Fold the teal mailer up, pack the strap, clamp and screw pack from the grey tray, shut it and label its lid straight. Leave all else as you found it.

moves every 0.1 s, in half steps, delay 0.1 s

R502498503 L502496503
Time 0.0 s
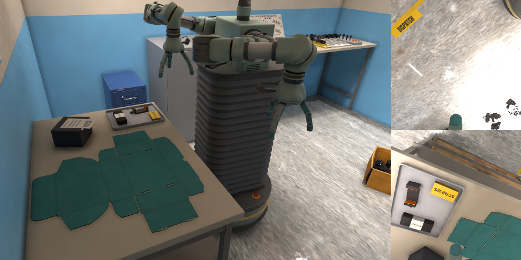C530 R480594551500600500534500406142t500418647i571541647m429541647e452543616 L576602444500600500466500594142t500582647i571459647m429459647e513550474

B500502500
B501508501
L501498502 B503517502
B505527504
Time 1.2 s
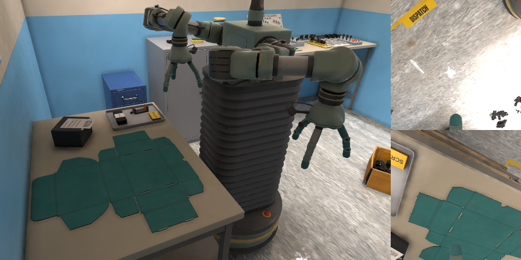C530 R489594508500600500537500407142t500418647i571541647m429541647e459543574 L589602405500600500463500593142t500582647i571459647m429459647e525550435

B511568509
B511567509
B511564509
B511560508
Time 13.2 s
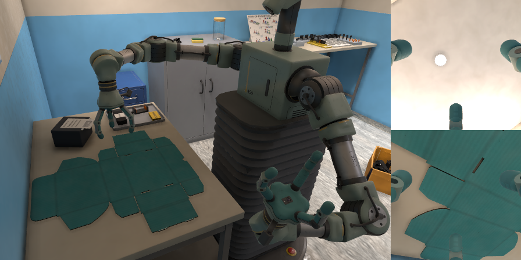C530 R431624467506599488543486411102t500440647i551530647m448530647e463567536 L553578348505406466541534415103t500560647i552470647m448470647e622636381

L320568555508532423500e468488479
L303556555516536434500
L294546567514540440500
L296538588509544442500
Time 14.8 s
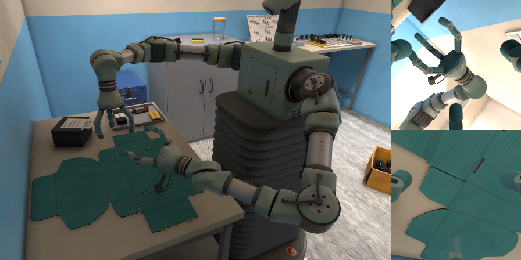C530 R431624467506599488543486411102t500440647i551530647m448530647e463567536 L462617430417502556445479419103t500560647i552470647m448470647e575615367

L562550585450560464500e434412493
L573548561450560464500e439408494
L581544538450556464500e447410498
L587538517452554462500e452408500
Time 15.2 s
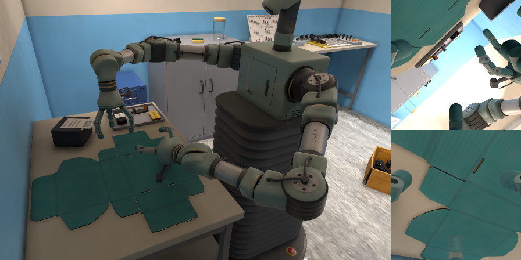C530 R431624467506599488543486411102t500440647i551530647m448530647e463567536 L470626445440531573420475445103t500560647i552470647m448470647e564600365

L591532500454550463500e460410502
L593524484457548461500e464410505
L593512469460546462500e469408506
Re500504492 L592504458462542463500e473410509
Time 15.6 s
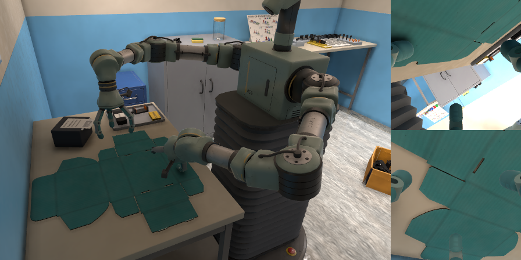C530 R431624467506599488543486411102t500440647i551530647m448530647e463567536 L484634448472561574404482478102t500560647i550471647m448470647e558585364

L581496451463542469500i505497499e471410515
L559490450460546479500e468414520
L526486451461550492500i501499500e454422533
L490486460463554507500e443436543
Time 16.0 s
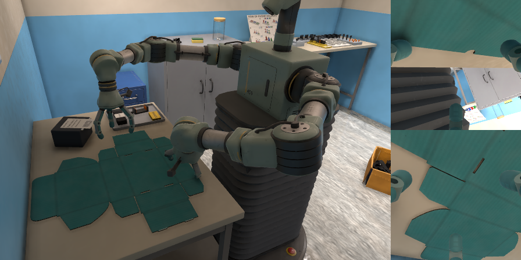C530 R431624467506599488543486411102t500440647i551530647m448530647e463567536 L501636439505580560400501507104t500560647i552470646m448470647e554570366

L463490469469554516500
L446492479471554523500
L438492485474554526500
L434492491476552527500
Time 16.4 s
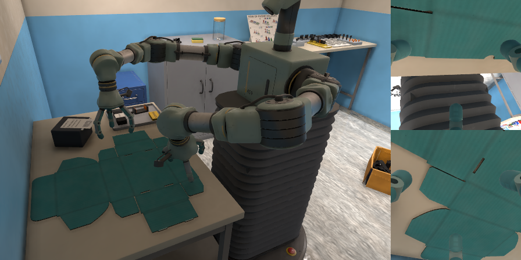C530 R431624467506599488543486411102t500440647i551530647m448530647e463567536 L497634433515590541407499536103t500560647i552470647m448470647e546561372

L435488495477550525500
L436488497477546523500e452486549
L442486499478544521500
L446486500481540518500
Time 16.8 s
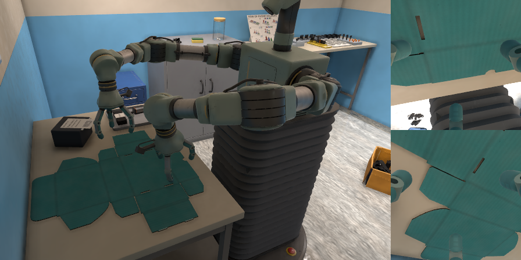C530 R431624467506599488543486411102t500440647i551530647m448530647e463567536 L486633431511596524422494562103t500560647i552470647m448470647e537556381

L452486500483536516500
L456484501484534514500
L461484500484530512500
L465484501485528510500e474494534
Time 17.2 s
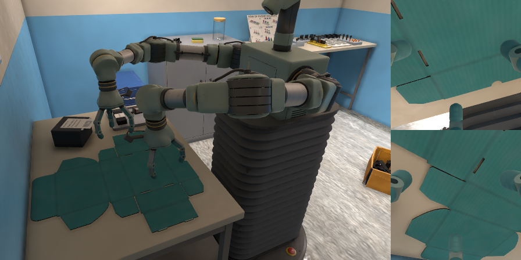C530 R431624467506599488543486411102t500440647i551530647m448530647e463567536 L478632430506599512438494578103t500560647i552470647m448470647e532553387

L470486502487524509500e478498529
L476488504490520508500e481502524
L481490503492516506500e484500521
L485490502493512504500e487498519
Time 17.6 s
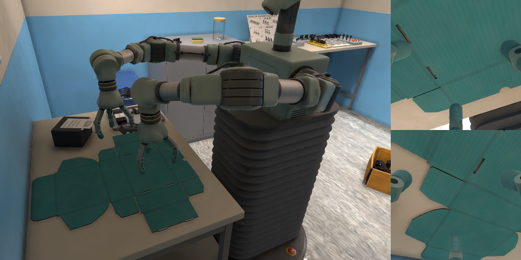C530 R431624467506599488543486411102t500440647i551530647m448530647e463567536 L472629430502600504450498587103t500560647i552470647m448470647e529552392

L489492501495510503500e488502515
L494494500496506501500
L498496499498504501500
hold
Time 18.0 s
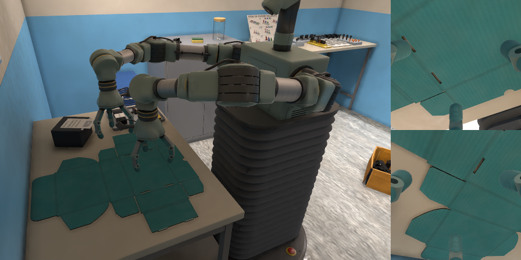C530 R431624467506599488543486411102t500440647i551530647m448530647e463567536 L469628430501600501456500590103t500560647i552470647m448470647e527551394

hold
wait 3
L504498499
L505498497
hold
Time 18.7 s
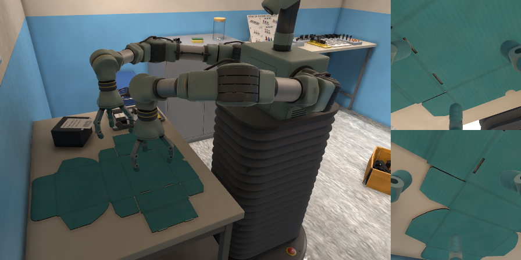C530 R431624467506599488543486411102t500440647i551530647m448530647e463567536 L469628430500600500457500590103t500560647i552470647m448470647e527551394

hold
hold
hold
Rt500507502i498499502m503499502
Rt500527506i487494506m510494506
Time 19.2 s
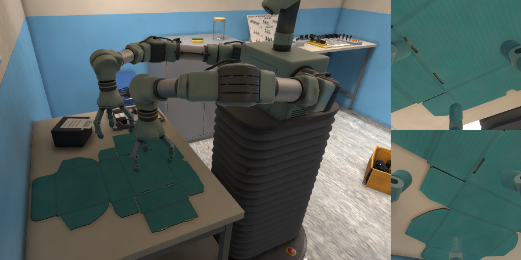C530 R431624467506599488543486411102t500441647i551530647m448530647e463567536 L469628430500600500457500590103t500560647i552470647m448470647e527551394

Rt500551503i473488508m522487509
Rt500567492i467486507m529482507
Rt500563480i473488503m525485503
Ri484492500
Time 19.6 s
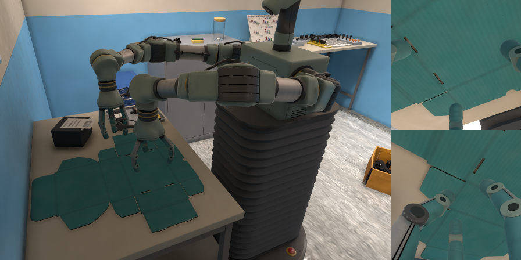C530 R431624467506599488543486411030t500502649i526519656m470517656e463567536 L469628430500600500457500590103t500560647i552470647m448470647e527551394

Rt500523484i494497499m507496500
Rt500506495i497498498m504498499
Rt500493505i495495490m509495490
Rt500482512i497494473m510495472
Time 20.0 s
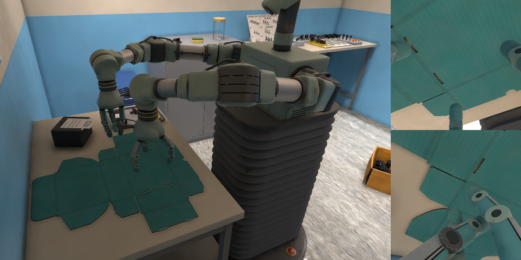C530 R431624467506599488543486411031t500532631i514513655m482510655e463567536 L469628430500600500457500590103t500560647i552470647m448470647e527551394

Rt500470515i500496459m500501458
Rt500480509i505500466m493505464
Rt500483508i504504480m496505480
Rt500492503i503504490m498503491
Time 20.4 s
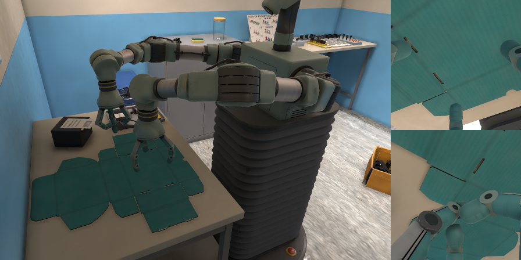C530 R431624467506599488543486411011t500511643i513506619m486507618e463567536 L469628430500600500457500590103t500560647i552470647m448470647e527551394

Rt500494501i503502496m498501497
Rt500496501i502501497
R497504505 L502524499
R485514508 L503558497
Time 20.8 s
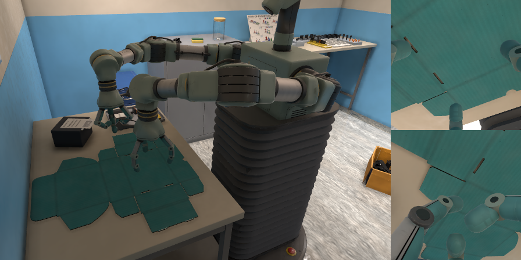C530 R431624467506599488543486411009t500501646i516509608m484509609e463567536 L469628430500600500457500590103t500560647i552470647m448470647e527551394

R477524515 L505584495
R473530516 L503588495
R477534515 L503572495
R480536513 L503554497
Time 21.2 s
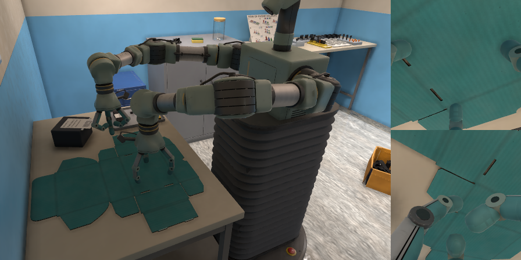C530 R427628469506599488543486411009t500500647i516509608m484509609e463569536 L469641429500600500457500590103t500560647i552470647m448470647e526558393

R485538510 L505532495
R487540509 L508518492
R490542506 L512518485
R491540502 L514518477
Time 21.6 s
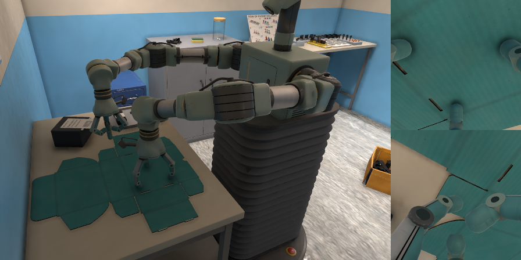C530 R424634471506599487543486411009t500500647i516509608m484509609e462573536 L469644429500600499457501590103t500560646i552470646m448471646e525561393

R496534501 L516518473m500498501
R500530500 L515518475
R502520499 L514518479t500499500
R502510499 Li499495500m500494501
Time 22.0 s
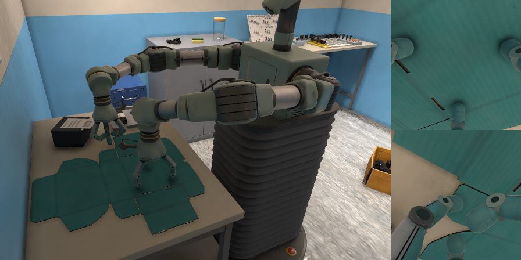C530 R423640472506599487543486411009t500500647i516509608m484509609e463577535 L470644426500600499457501590102t500560646i552473646m448474646e526561392

Lm500493501
Li499494501m500492501
hold
Li499495501m500491501
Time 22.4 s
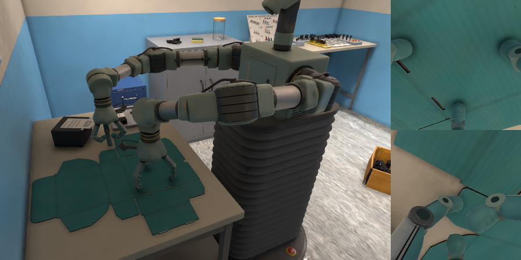C530 R423642472506599487543486411009t500500647i516509608m484509609e462578535 L471644426500600499457501590102t500560646i552471646m448474646e527561391

Lm500490501
Lm500490501
R503498497 Lm500490501
R503498495
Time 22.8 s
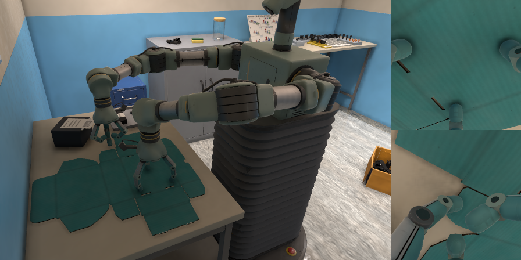C530 R423641472506599487543486411009t500500647i516509608m484509609e463578535 L471644426500600499457501590104t500560646i552471646m448469646e527561391

L508518494
Lm501495501
Lm501496501
Lt500501500
Li499495501m501497501
R502500501
R499506504 L507518498m501498501
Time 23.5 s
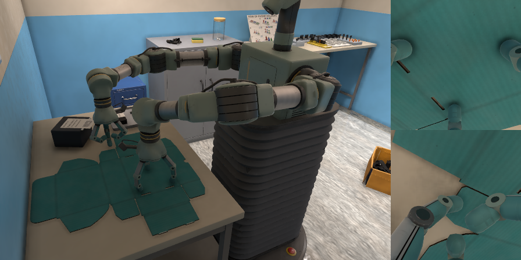C530 R423642471506599487543486411009t500500647i516509608m484509609e463578535 L471644426501600499457501590104t500560646i552471647m448468647e527561391

R498512508500502500500 L504518499
R499518504 L504518501i500495500m502499500
R503518497
R508512488 Lt500497500i497502500m503504500
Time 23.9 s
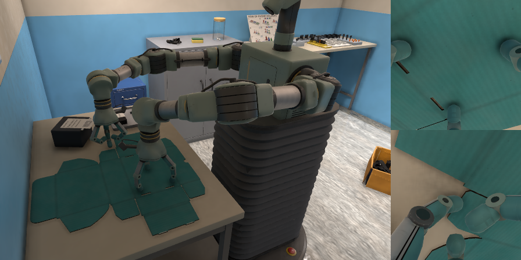C530 R423643472506599487542486410009t500500647i516509608m484509609e463579535 L470644426500600499457501590105t500560646i551469647m447466647e527561392

R511504482 Lt500493500i492506500m508508501
R510492484 Lt500492500i490507500m509509501
R509482490 Lt500494501i492506501
R506474491 Lt500497501i495504501m507506501
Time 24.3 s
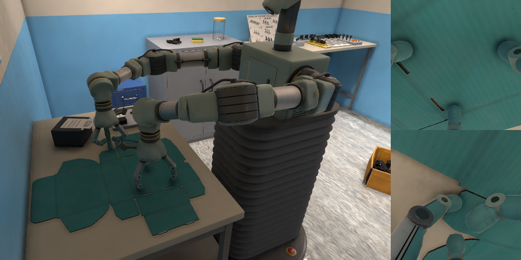C530 R424644470506599487542486410010t500498648i516509608m484509609e463580534 L470644426500600499457501590102t500557646i550471646m447467646e527561391

R506466491 Lt500499500i497502501m505505501
R508458488t500504498 Lt500500501i499501501m503504501
R512454480t500505497 Lt500501500m503503501
R516452473 Li500501501m502503501
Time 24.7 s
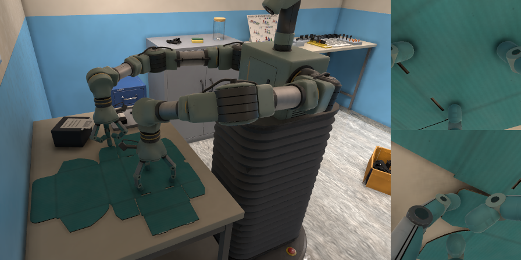C530 R424640470506599487542486410011t500497648i516509608m484509609e463577534 L470644426500600499457501590100t500557647i549471646m449469646e527561391

R518452465t500506497 Lt500502500
R522456458t500507496 Li501500500m501502501
R520466464499500498500t500508496
R500488506493500496500t500508495
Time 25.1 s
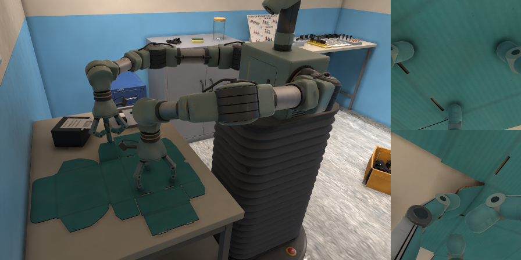C530 R426632465506599488542486410011t500497648i516509608m484509609e463573531 L470644426500600499457501590100t500556647i549471646m449469646e527561391

R478518552486500492500t500507496
R468558572480500490500
R474578559476500489500t500498502 Lt500502500
R488576528476500489500t500496503
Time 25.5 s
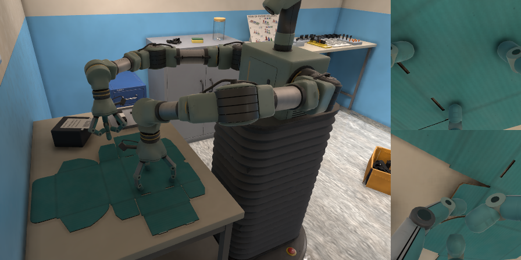C530 R424635471510598480541478412012t500505644i516509608m484509609e462574536 L471644426500600500457500590100t500557647i549471646m449469646e527561391

R500556500478500490500t500496503
R512528478
R520506464
R522478456t500499500
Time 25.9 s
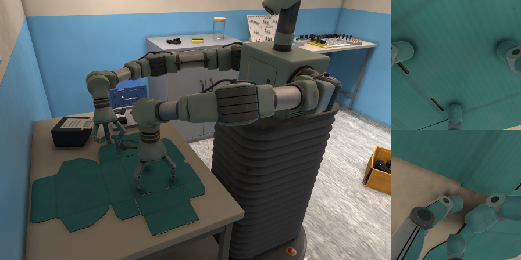C530 R423645471515594470540466415010t500501647i516509608m484509609e463584541 L471644426500600500457500590100t500557647i549471646m449469646e527561391

R523458454
R527440447
R531438438
R537450425
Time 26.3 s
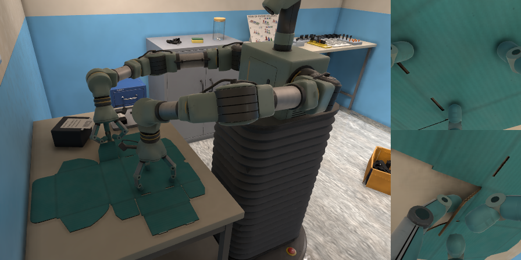C530 R427638464515594469540466415010t500499647i516509608m484509609e463582538 L471644426500600500457500590100t500557647i549471646m449469646e527561391

R541472418
R541500418t500502499
R537524423t500503499
R531542438
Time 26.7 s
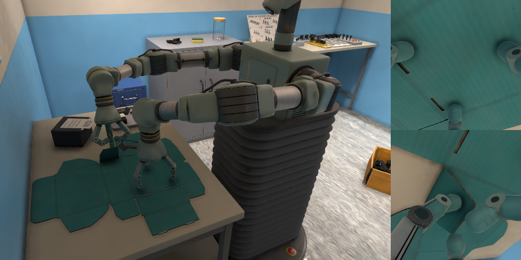C530 R432634452514594469540466415010t500498647i516509608m484509609e463579529 L471644426500600500457500590100t500557647i549471646m449469646e527561391

R525550453t500503499
R516540471
R513520489
R525472515503500503500t500499499
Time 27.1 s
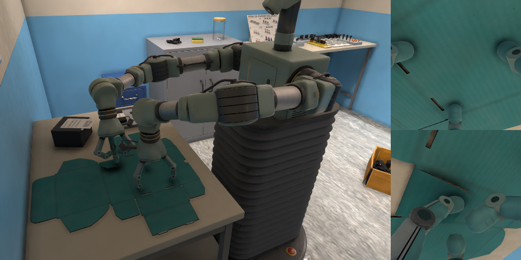C530 R437642443515594469540466415010t500502646i516509608m484509609e465583521 L471644426500600500457500590100t500557647i549471646m449469646e527561391

R540432542507500504500t500499500
R559418574509500505500t500498500
R569434599511500505500
R574462617512500503500t500499501
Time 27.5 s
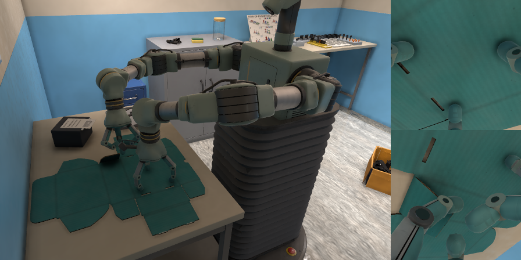C530 R442634448513595472541469414010t500501646i516509608m484509609e463579529 L471644426500600500457500590100t500557647i549471646m449469646e527561391

R574482626512500503500
R573498627512500503500
R573508629514500504500
R571518627513500506500
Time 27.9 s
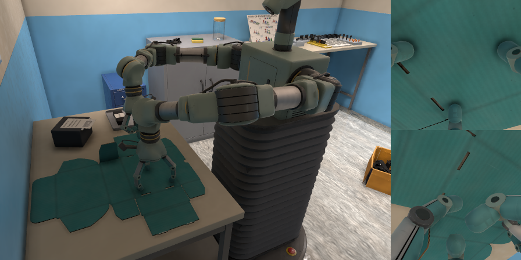C530 R455630470509597478541476412009t500500647i516509608m484509609e462575549 L471644426500600500457500590100t500557647i549471646m449469646e527561391

R569530622514500504500
R557556602512498503500
R544572576512498503500
R525560544
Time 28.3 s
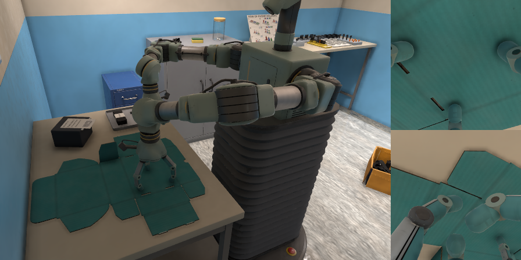C530 R465636490507599485542483411009t500500647i516509608m484509609e465576567 L471644426500600500457500590100t500557647i550471646m449469646e527561391

R513532520
hold
hold
R501498498
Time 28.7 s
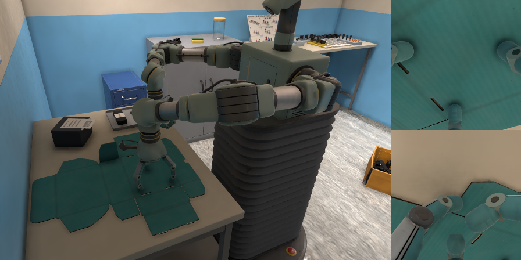C530 R468642494506599488542486410009t500500647i516509608m484509609e466580571 L471644426500600500457500590100t500557647i550471646m449469646e527561391

hold
hold
hold
R498498499
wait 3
R502500499
R503512495
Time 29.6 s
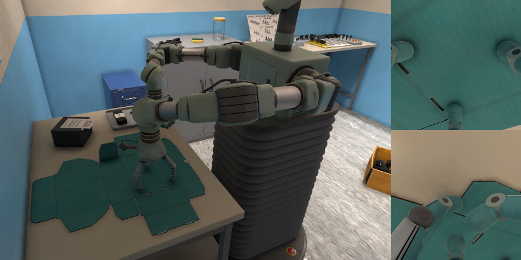C530 R467642494506599488542486411009t500500647i516509608m484509609e466580571 L471644426500600500457500590100t500557647i550471646m449469646e527561391

R506522491
R509522484
R510512480
R509496484
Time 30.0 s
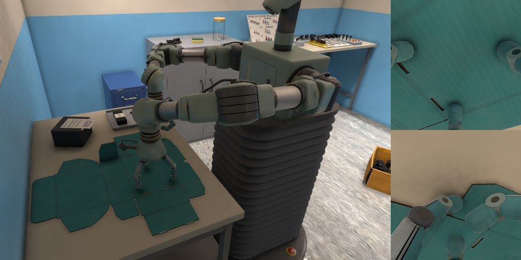C530 R468645493506599488542486410009t500500647i516509608m484509609e466582570 L471644426500600500457500590100t500557647i550471646m449469646e527561391

R507484489
R506476491
R505466491
R507458488t500504498
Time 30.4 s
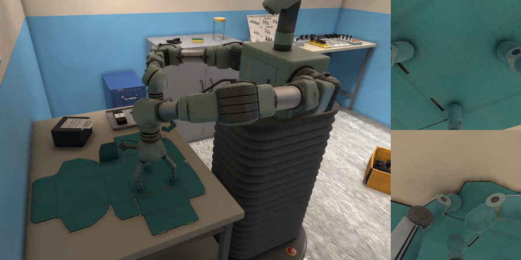C530 R469643491506599488542486410011t500497648i516509608m484509609e466581568 L470644426500600500457500590100t500557647i550471646m449469646e527561391

R509454484t500505497
R513452475t500506497
R517452469t500507496
R519456460t500508496
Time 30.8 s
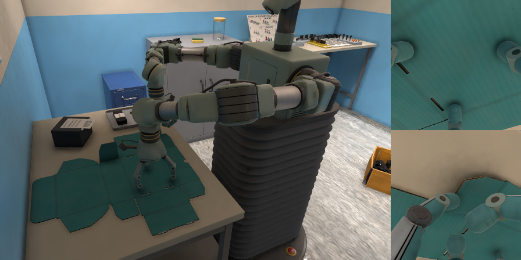C530 R469637489506599488542487410012t500496649i516509608m484509609e465578566 L470644426500600500457500590100t500557647i550471646m449469646e527561391

R519464462498500499500t500509495
R499486502493500496500t500510494
R479514548485500494500t500510494
R467554570480500490500
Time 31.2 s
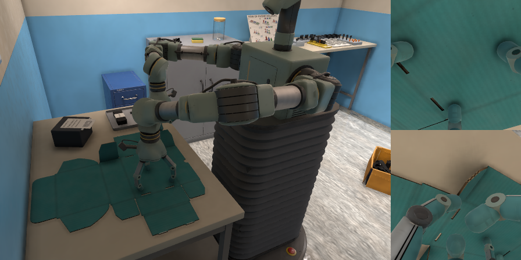C530 R472630485506599487542486410010t500501646i516509608m484509609e464574562 L471644426500600500457500590100t500557647i550471646m449469646e527561391

R473576563476500489500t500498502
R488578530476500489500t500495504
R499558504478500490500t500495503
R510532478485500494500
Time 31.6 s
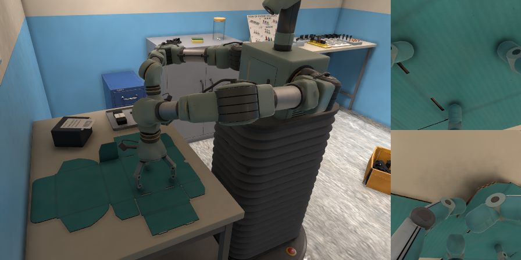C530 R467641494512596475541473413011t500503645i516509608m484509609e469584578 L471644426500600500457500590100t500557647i550471646m449469646e527561391

R518508463
R522482456
R523458454
R524442449
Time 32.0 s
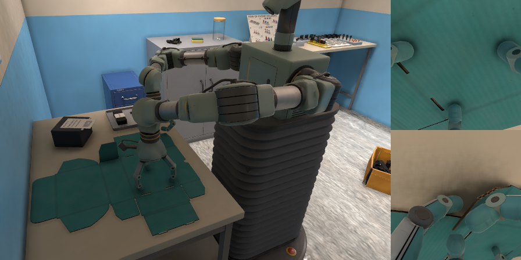C530 R469644490515594469540466415009t500500646i516509608m484509609e470588577 L471644426500600500457500590100t500557647i550471646m449469646e527561391

R528438443
R523452454
hold
hold
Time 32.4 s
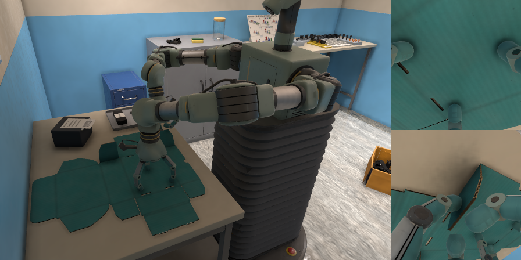C530 R473635481514594469540466415010t500499647i516509608m484509609e466584569 L471644426500600500457500590100t500557647i550471646m449469646e527561391

hold
R502498499
Rt500502499
R509498484
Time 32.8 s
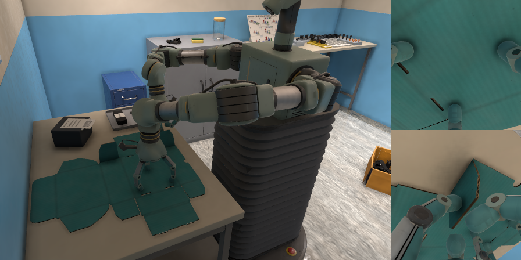C530 R474634480514594469540466415010t500499647i516509608m484509609e466584568 L470644426500600500457500590100t500557647i550471646m449469646e527561391

R522494456
R533500432t500502499e484502429
R538514421
R534532428
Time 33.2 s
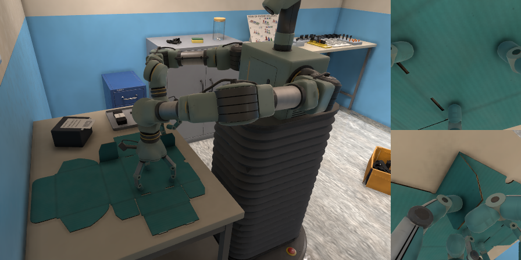C530 R477634474515594469540466415009t500500647i516509608m484509609e465584563 L470644426500600500457500590100t500557647i550471646m449469646e527561391

R528546441t500502500
R519546460
R513536476t500501500
R501500502
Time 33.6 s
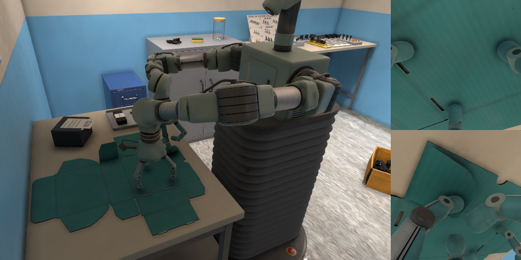C530 R481640465515594469540466415010t500501647i516509608m484509609e463588552 L471644426500600500457500590100t500557647i550471646m449469646e527561391

R494452531504500501500
R484412558505500503500t500499500
R476392574509500505500
R466392580509500505500t500498500
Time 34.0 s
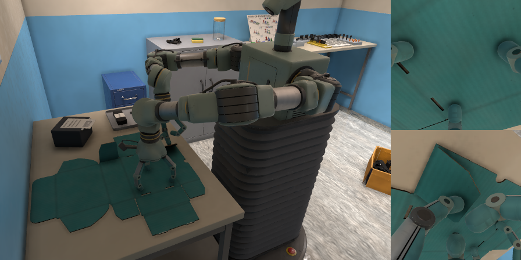C530 R480634469513595471540468414010t500501646i516509608m484509609e463585555 L471644426500600500457500590100t500557647i550471646m449469646e527561391

R450400584510500503500
R432420585510500503500
R413446584510500503500
R398474578509500505500
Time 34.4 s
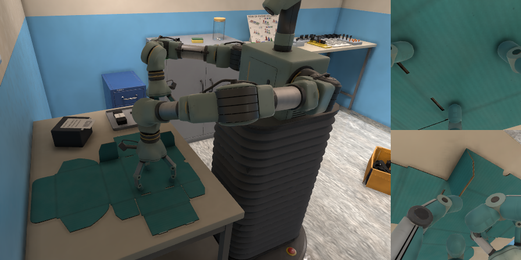C530 R471619483511596476541473413009t500500646i516509608m484509609e465573566 L471644426500600500457500590100t500557647i550471646m449469646e527561391

R388500571509500505500
R381522563509500505500
R381542557509500505500
R391562545509500505500
